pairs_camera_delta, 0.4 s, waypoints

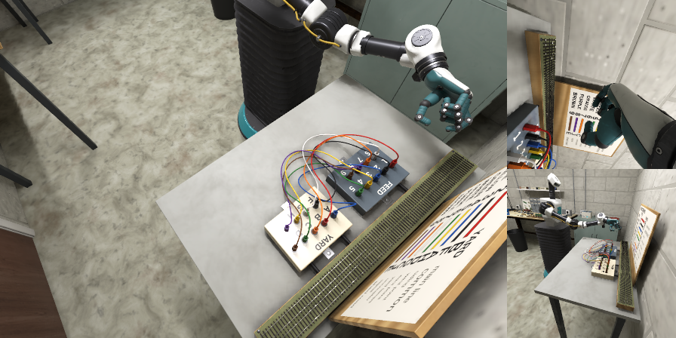R 440 -95 621, -41 91 0, 83 37 -42, 19, tips 17 23 106, 17 71 108, 7 44 74, -10 40 66, -21 39 59. Base. Camera 694, -5 -47 -88

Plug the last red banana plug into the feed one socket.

done
